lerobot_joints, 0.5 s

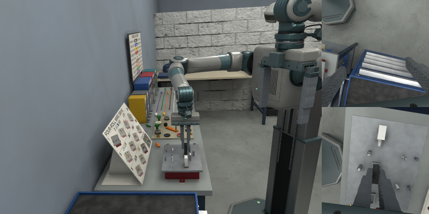R joints 92 10 -103 89 -88 78 11, 600 33 129, 0 0 -100, 93 -38 1, 13. L joints -17 127 23 96 125 -88 19, 510 492 448, 0 0 -100, 0 100 0, 128. Torso joints 820. Base. Camera 994 969 684, -27 -91 -33, -95 30 -5
{"right_j1.pos": 91.9, "right_j2.pos": 10.2, "right_j3.pos": -102.8, "right_j4.pos": 89.3, "right_j5.pos": -88.4, "right_j6.pos": 77.6, "right_j7.pos": 10.9, "right_grip.pos": 10, "left_j1.pos": -16.7, "left_j2.pos": 127.3, "left_j3.pos": 22.5, "left_j4.pos": 96.5, "left_j5.pos": 125.4, "left_j6.pos": -87.6, "left_j7.pos": 18.7, "left_grip.pos": 100, "t1.pos": 819.8, "forward.pos": 0.0, "left.pos": 0.0, "turn_left.pos": 0.0}

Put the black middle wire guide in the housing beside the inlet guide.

{"right_j1.pos": 91.9, "right_j2.pos": 10.5, "right_j3.pos": -102.8, "right_j4.pos": 89.6, "right_j5.pos": -88.5, "right_j6.pos": 77.6, "right_j7.pos": 11.0, "right_grip.pos": 0, "left_j1.pos": -16.7, "left_j2.pos": 127.3, "left_j3.pos": 22.5, "left_j4.pos": 96.5, "left_j5.pos": 125.4, "left_j6.pos": -87.6, "left_j7.pos": 18.7, "left_grip.pos": 100, "t1.pos": 819.8, "forward.pos": 0.1, "left.pos": 0.1, "turn_left.pos": 0.0}
